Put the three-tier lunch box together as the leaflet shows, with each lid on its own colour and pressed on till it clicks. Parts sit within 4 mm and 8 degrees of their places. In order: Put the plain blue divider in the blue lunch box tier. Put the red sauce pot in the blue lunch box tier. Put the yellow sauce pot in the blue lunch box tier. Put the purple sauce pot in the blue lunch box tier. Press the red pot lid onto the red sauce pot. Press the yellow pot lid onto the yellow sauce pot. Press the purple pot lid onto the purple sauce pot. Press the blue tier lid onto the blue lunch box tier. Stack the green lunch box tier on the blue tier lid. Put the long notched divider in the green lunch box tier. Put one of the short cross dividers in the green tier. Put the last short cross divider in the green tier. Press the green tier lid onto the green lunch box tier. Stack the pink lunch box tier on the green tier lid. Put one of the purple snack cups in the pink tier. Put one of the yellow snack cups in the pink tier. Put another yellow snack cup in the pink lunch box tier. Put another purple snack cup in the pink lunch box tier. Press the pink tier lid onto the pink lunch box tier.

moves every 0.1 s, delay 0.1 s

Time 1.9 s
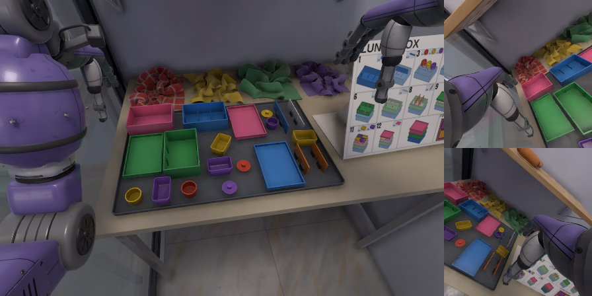C550 R558549331500600500482500598096t515488623i521606624m504606625r487607622e615493253 L439568340500600500518500402096t515512623i521394624m504394625r487393622e439579273 E490550

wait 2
Li501500500r500511501
Li502500500m501500500r500542494
Li502500500m502500500r502563467
Lm502500500r503548448
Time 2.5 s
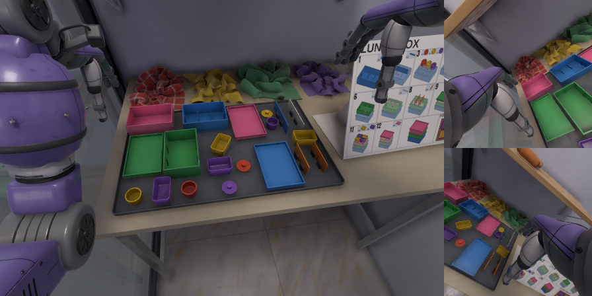C550 R558549331500600500482500598096t515488623i521606624m504606625r487607622e615493253 L439568340500600500518500402096t515512623i523395624m505394625r488440612e439579273 E490550

Lr502520458
Lr501502479
Lr500500492
Li500502501
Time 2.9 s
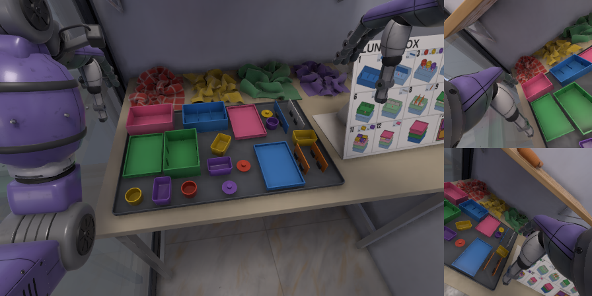C550 R558549331500600500482500598096t515488623i521606624m504606625r487607622e615493253 L439568340500600500518500402096t515512623i523394624m506394625r490460567e439579273 E490550

R501503494498501497500t500506501i500494501m500494500r500494500 Lt500494501i500509501m500506500
R503507485494504493500t500511501i500489501m500488500r500488500 Lt500489501i500514501m500512500
R503510477491506490500t500511501i500488501m500488500r500488500 Lt500489501i501512500m500512500
R503512473489506488500t500512500i500488500m500488500r500488500 Lt500488500i501510500m500512500
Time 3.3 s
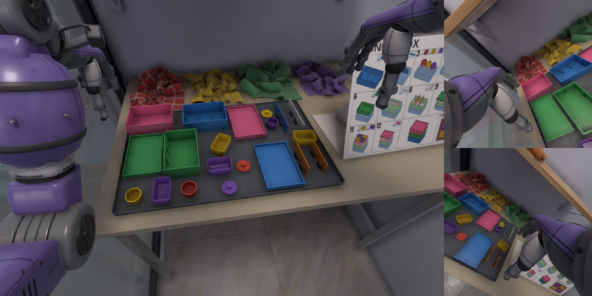C550 R560552325509599492488509599081t515498624i521594626m504595625r488595622e612488253 L439568340500600500518500402080t515502624i523409626m506405625r490460566e439579273 E490550

R503513472487506488500t500512500i500489500m500488500r500488500 Lt500488500i500511500m500512500
R503514472487507488500t500512500i500490500m500488500r500488500 Lt500488500i500511500m500512500
R502514472487507488500t500501500i500501500m500499500r500495500 Lt500488500i500511500m500512500
R501514472487507489500t500512499i500494499m500497499r500495500 Lt500489500i500512500m500512500
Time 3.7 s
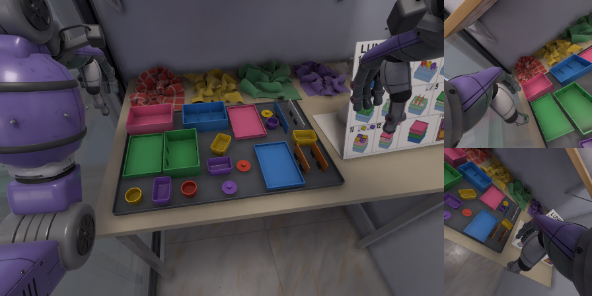C550 R562557311525593472501529596058t515510624i521583626m504583625r488582622e604479256 L439568340500600500518500402051t515487624i524422626m506420625r490460566e439579273 E490550

R500514472486507489500t500501500i500497500m500497500r500497500e485493519 Lt500490500i500513500m500512500
R499514472486506489500t500504500i500495500m500495500r500497500e488500523 Lt500491500i500506500m500512500
R498515473486506490500t500503500i500498500m500499500e489504525 Lt500490500i500506500m500505500
R498515472486507491500t501519497i500490499m500497499e491510527 Lt500498500i500502500
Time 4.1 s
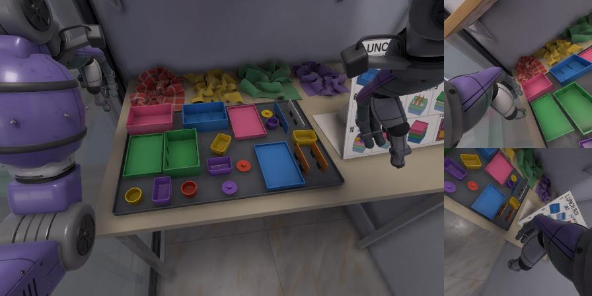C550 R562564298536579450517547587048t515516624i521579625m504580625r488579622e598477266 L439568340500600500518500402026t515475625i524434626m506434625r490460566e439579273 E490550

R497515472485507491500t500501500i500499500m500498500e492514528 Lt501491498i499508498m500506498r500500499
R496515472485507491500t500495500e492517530 Lt500498500i500501500m500503500r500499500
R496513476487506492500e493518527 Lt500494499i500503499m500502499
R497511480489505494500e493513520 Lt501486496i499506498m500506498r500499498
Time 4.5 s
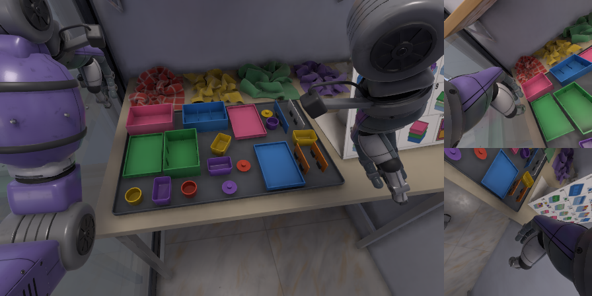C550 R560569285539562432532560573045t515517624i521577625m504578625r488579622e594484278 L439568340500600500518500402017t515469624i524438625m506437625r490459566e439578273 E490550

R498507487493503497500 Lt500499500i499500500m500501500r500501500
R499502495497501499500 Lt499505501i500496501m500497501r500501501
Lt499508503
Lt500504501m500498501
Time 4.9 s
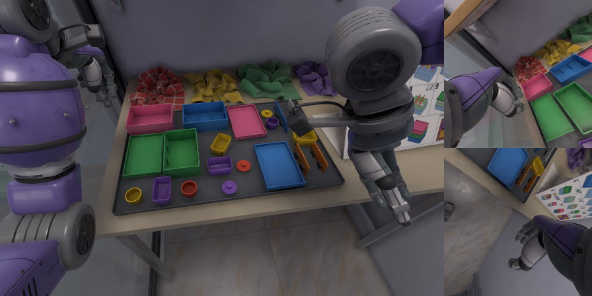C550 R560570282539555427536564568046t515516624i521578625m504578625r488579622e592486281 L439568340500600500518500402017t515469624i523437625m506437625r490460566e439579273 E490550

hold
B500499500
B501496500
B502493500
B503489500
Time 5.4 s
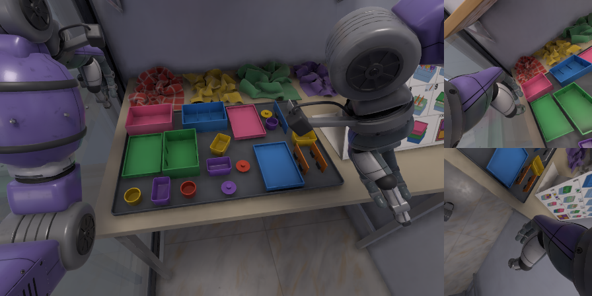C550 R561570282539556427536564568046t515516624i521578625m504578625r488579622e594486282 L440568341500600500518500402018t515470624i523437625m506436625r490460566e440579274 E490550

B504485500
B505481500
B505478500
B506475500
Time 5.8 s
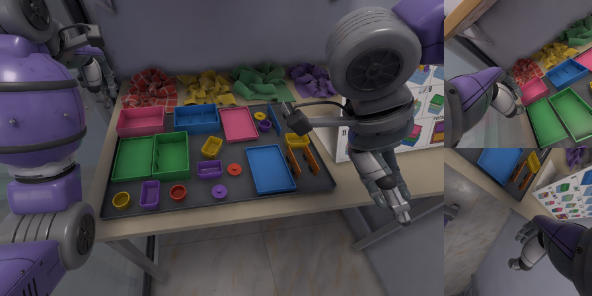C550 R563572283538556426537564567046t515516624i521578625m504578625r488579622e596487282 L444569343500600500516500401018t515470624i523437625m506436625r490460566e442580276 E490550

B507473500
B508471500
B508468500
B509466500
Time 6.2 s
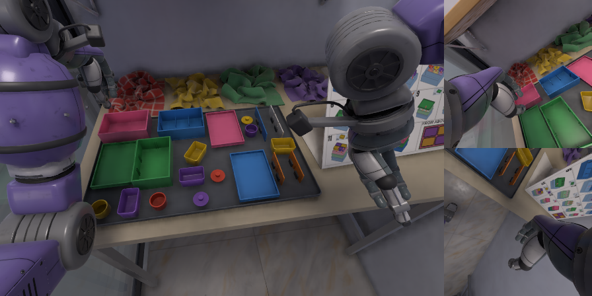C550 R564570285539556427536564568046t515516624i521578625m504578625r488579622e597485284 L444567343500600500518500402018t515470624i523437625m506436625r490460566e443578276 E490550

B509464501
B509463501
B509463500
B510462500
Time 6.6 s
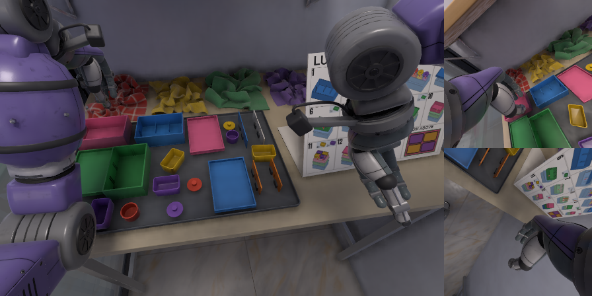C550 R566572286539556427537564568046t515516624i521578625m504578625r488579622e598487285 L445569345500600500517500402018t515470624i523437625m506436625r490460566e444580278 E490550

B510463500
B510463500
B509463500
B509464500
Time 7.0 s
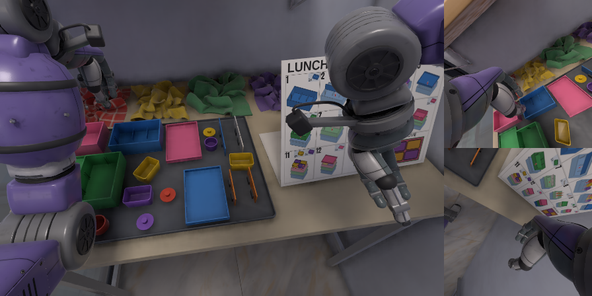C550 R565570283537556426538564567046t515516624i521578625m504578625r488579622e598486281 L446568344500600500516500401018t515470624i523437625m506436625r490460566e444579277 E490550

B509465500
B508467500
B508469500
B507472500
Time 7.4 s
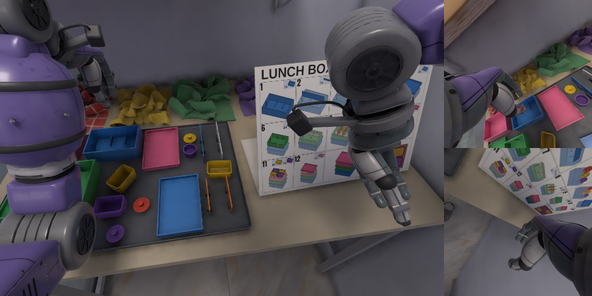C550 R565569284540556427535564568046t515516624i521578625m504578625r488579622e597484284 L443566341500600500519500402018t515470624i523437625m506436625r490460566e443577274 E490550

B507475500
B506477501
B505480501
B504484500
